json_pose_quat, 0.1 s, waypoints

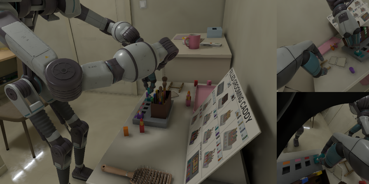R 605 85 104, -1 0 -100, -76 65 1, 6, tips 21 39 152, 24 75 154, 9 56 79. L 592 268 153, 22 -4 -97, -96 17 -23, 18, tips 21 -31 153, 23 -84 154, 9 -54 93. Base. Camera 864 -794 528, -31 84 -44, 95 31 -7
{"right": {"position": [0.605, 0.085, 0.104], "rotation": [0.005, 0.421, -0.907, -0.001], "gripper": 0.006, "thumb": [0.021, 0.039, 0.152], "index": [0.024, 0.075, 0.154], "middle": [0.009, 0.056, 0.079]}, "left": {"position": [0.592, 0.268, 0.153], "rotation": [0.073, -0.637, 0.762, -0.087], "gripper": 0.018, "thumb": [0.021, -0.031, 0.153], "index": [0.023, -0.084, 0.154], "middle": [0.009, -0.054, 0.093]}, "base": [0.000, 0.000, 0.000]}

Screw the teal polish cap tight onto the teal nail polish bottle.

{"right": {"rotation": [0.003, 0.420, -0.907, -0.001], "gripper": 0.000, "thumb": [0.023, 0.048, 0.150], "index": [0.026, 0.066, 0.152], "middle": [0.009, 0.055, 0.079]}, "left": {"position": [0.592, 0.268, 0.154], "rotation": [0.072, -0.634, 0.765, -0.089], "gripper": 0.019, "thumb": [0.021, -0.030, 0.153], "index": [0.022, -0.084, 0.154], "middle": [0.009, -0.054, 0.092]}, "base": [0.000, -0.001, -0.001]}
